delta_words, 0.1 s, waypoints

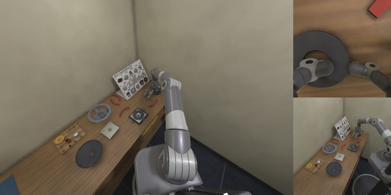R 85 852 815, 0 100 0, -77 0 -64, 22, tips 0 -26 159, 30 118 163, 0 20 160, -30 114 165. Base. Camera 864, 0 75 66, 100 0 0

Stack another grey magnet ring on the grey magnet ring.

R up 1 tipaway 0 close 15t500509496i500496503m500487494r500498501 B501500500
